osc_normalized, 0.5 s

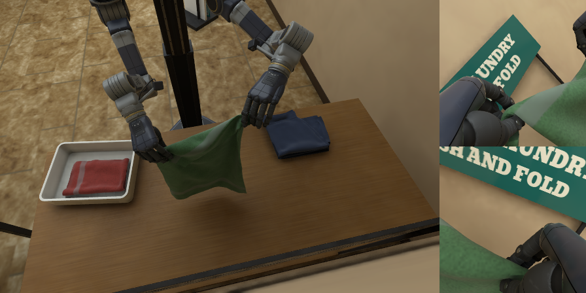R 676 -83 450, 25 36 -90, 96 0 26, 0, tips 15 38 125, 23 53 127, 5 53 128, -12 47 121, -27 49 109. L 675 174 554, 35 -26 -90, -61 66 -43, 0, tips 24 -57 121, 21 -74 125, 5 -46 125, -13 -56 122, -28 -58 109. Base. Camera 1041 16 1079, -50 9 -86, 20 98 -1

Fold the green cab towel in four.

[0.311, 0.003, -0.032, 0.000, -0.111, 0.004, 1.00, 0.000, 0.000, 0.000, 0.000, 0.000, 0.000, 0.000, 0.000, 0.000, 0.000, 0.000, 0.000, 0.000, 0.000, 0.000, 0.315, 0.008, -0.029, -0.075, -0.060, 0.268, 1.00, 0.000, 0.000, 0.000, 0.000, 0.000, 0.000, 0.000, 0.000, 0.000, 0.000, 0.000, 0.000, 0.000, 0.000, 0.000, 0.000, 0.000, 0.000]
